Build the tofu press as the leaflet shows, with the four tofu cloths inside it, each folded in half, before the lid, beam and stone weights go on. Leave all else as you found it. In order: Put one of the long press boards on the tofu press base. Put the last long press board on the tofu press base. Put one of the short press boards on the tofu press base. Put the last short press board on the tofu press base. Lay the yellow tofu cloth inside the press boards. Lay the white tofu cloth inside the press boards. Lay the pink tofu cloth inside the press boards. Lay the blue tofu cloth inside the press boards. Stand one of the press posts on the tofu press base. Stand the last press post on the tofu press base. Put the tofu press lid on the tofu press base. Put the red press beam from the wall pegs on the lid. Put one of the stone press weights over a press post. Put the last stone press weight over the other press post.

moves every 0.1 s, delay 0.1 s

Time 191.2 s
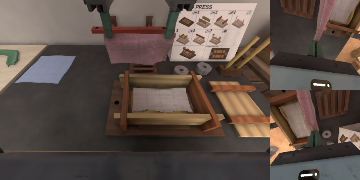C555 R528541332500600499500501600003e586509288 L478541334501600500499500400002e419509289 E500555

B496473499
B496476499
B497478500
R500500500 B497481500
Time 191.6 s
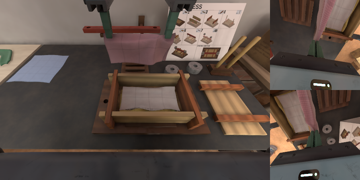C555 R527541332500600499500501600003e586509288 L478541334501600500499500400002e419509289 E500555

B498485500
B498488500
B499491500
B499495500
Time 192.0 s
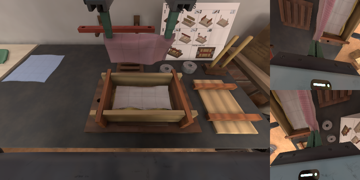C555 R528541332500600499500501600003e586509288 L478541334501600500499500400002e419509289 E500555

hold
hold
hold
hold
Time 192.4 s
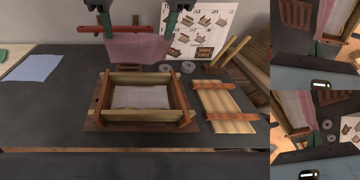C555 R528541332500600499500501600003e586509288 L478541334501600500499500400002e419509289 E500555

hold
R500500500 L500500500
hold
hold
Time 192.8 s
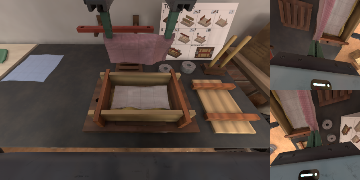C555 R528541332500600499500501600003e586509288 L478541334501600500499500400002e419509289 E500555

hold
hold
hold
hold
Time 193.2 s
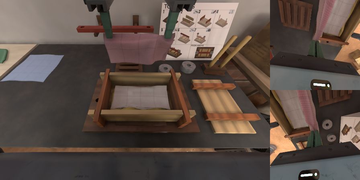C555 R527541332500600499500501600003e586509288 L478541334501600500499500400002e419509289 E500555

hold
hold
hold
hold
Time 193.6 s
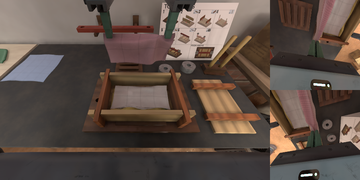C555 R527541332500600499500501600003e586509288 L478541334501600500499500400002e419509289 E500555

hold
hold
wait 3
R503504503502500500500 L503504503502500500500
R506508506504500500500 L506508506504500500500
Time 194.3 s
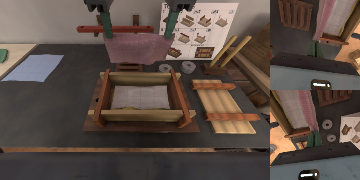C555 R527541332500600499500501600003e586509288 L478541334501600500499500400002e419509289 E500555

R507513507505500500500 L507512507505500500500
R507515507505499500500 L506514507505499500500
R504516504504499500500 L503516504504499500500
R502517502503500500500 L501517501503500500500
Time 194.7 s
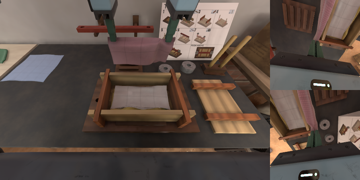C555 R530546335500600506500494600003e590511288 L481545337501600507499507400002e420511290 E500555

R500517500503500500500 L500518500503500500500
R500517499 L500517499502500500500
R500515496502500500500 L500514496502500500500
R500513492 L500513492
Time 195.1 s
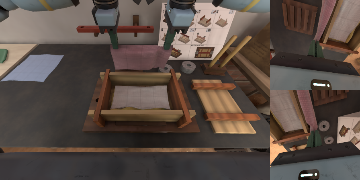C555 R530553335499600510499490600003e593515288 L481553337501599511499511401002e417515290 E500555

R500510486501500500500e509500496 L500510486501500500500e491501498
R500508483 L499508483e489498496
R500506482 L499506482
R500507482500500500500 L500507481500500500500
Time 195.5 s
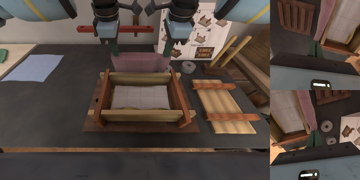C555 R530558330499599512500488599003e597516287 L481558332501599513499513401002e413516289 E500555

R500507482 L500507482
R500507481501500500500 L499507482501500500500
R500507482 L499507482
R500508482 L500508482
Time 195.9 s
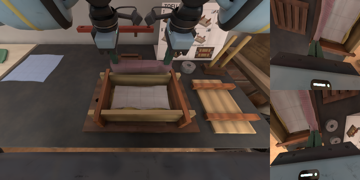C555 R530561322499599513500487599003e601518285 L481561324501599514499514401002e409517288 E500555

R500508483 L500509484
R500508485 L499509485499500500500
R500509485499500500500 L499509485
R500510485e503500498 L500509485
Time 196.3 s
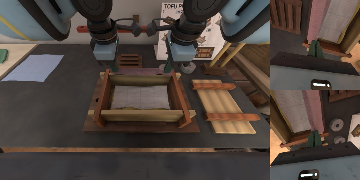C555 R530565314499599513500487599003e604519284 L481564317501599514499514401002e406518288 E500555

R501510485499500499500 L500510485
R501509485 L499510485499500500500
R500509486499500500500 L499510485e498501499
R500510486 L500510485e498500499
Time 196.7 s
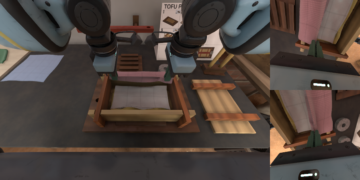C555 R530569308500599512500488599003e605520283 L481569310501599513499513401002e405520288 E500555

R500510485499500500500 L500509486499500501500
R500510485499500500500 L499509486
R500510485 L499510485499500500500
R500509485499500500500 L500510485
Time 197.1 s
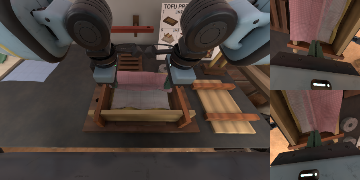C555 R530573301500599510500490599003e607522283 L481573304501599512499512401002e404521287 E500555

R500509486 L500510486499500500500
R500509487 L500509487
R500508488499500500500 L499508488499500500500
R500508488 L499507488
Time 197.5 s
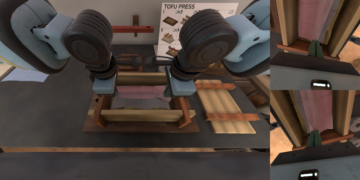C555 R530577295499600510500490600003e607524283 L481577298501599511499511401002e403523288 E500555

R501508489499500500500 L500508488499500500500
R501508489 L500508489
R500508490499500500500 L500508491499500500500
R500508492e499500501 L500508493e501501501
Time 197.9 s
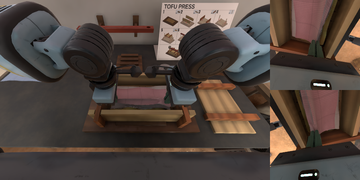C555 R530581290499600508500492600003e608525283 L481581292501600510499510400002e403525288 E500555

R500509494499500499500 L499509494499500501500e502502501
R500509495499500500500 L499509494499500501500e501503501
R500510495499500500500 L500510495499500500500e500505501
R500508496499500500500 L500508496499500500500e501505501
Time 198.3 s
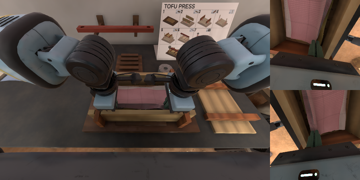C555 R530585287499600507500493600003e608526283 L481584290501600508499508400002e403526288 E500555

R500505498 L500505498e500504501
hold
L500500500
hold
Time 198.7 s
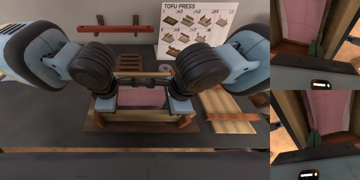C555 R530587286499600506500494600003e608527284 L481587289501600507499507400002e403527288 E500555

R500499500
R500495501 L500495501
R500489502 L500489503
R500485504 L499485504
R501482506 L499482505
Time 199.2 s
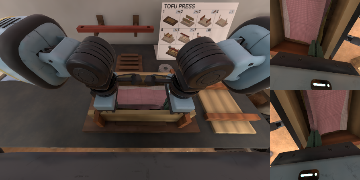C555 R530584287499600506500494600003e608526283 L481584289501600507499507400002e403526288 E500555

R501481506 L500481506
R500481506 L500481507e499487497
R500481508 L500481508
R500480510 L500480510
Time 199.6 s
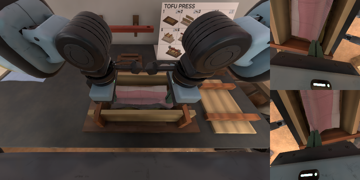C555 R530575290499600506500494600003e608523282 L481575292501600507499507400002e403522287 E500555

R500479512 L500479512499500500500
R501479514e499489498 L500479513
R501479515499500500500e498488498 L499479514
R501478515 L500478515
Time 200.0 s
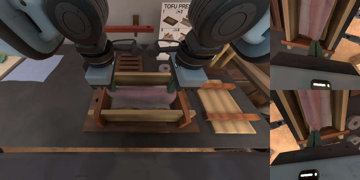C555 R530567295499600506500494600003e607519282 L481566297501600506499506400002e403518286 E500555

R500479515 L500478515
R500479515 L500479515
R500479515 L499479515499500500500
R501480516 L500480516
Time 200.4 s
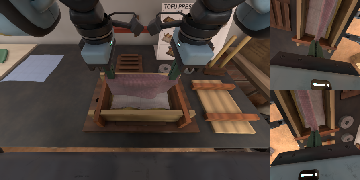C555 R530557302499600505500495600003e605515282 L481557304501600506499506400002e405514286 E500555

R501481517 L500481517
R501482519499500499500 L500482518
R500483520 L500483520
R500485521 L500485521e509492500
